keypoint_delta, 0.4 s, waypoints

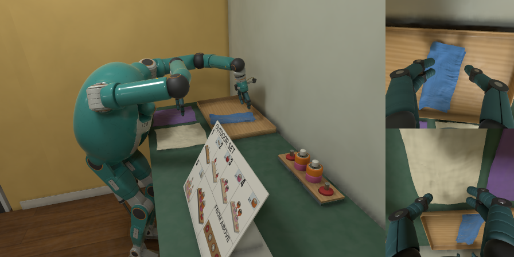R -104 521 1313, 0 100 0, -18 0 98, 65, tips 0 -42 145, 12 40 146, -12 40 146. L 253 565 1441, 20 97 11, 19 7 -98, 57, tips 0 37 145, 12 -36 146, -12 -36 147. Base. Camera 667, -4 43 90, 100 9 0

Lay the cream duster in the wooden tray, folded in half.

R500500500501500496499500505t500500500i500500500m500500500 L468462489478500472477511485t500504500i500496500m500496500 B500500500
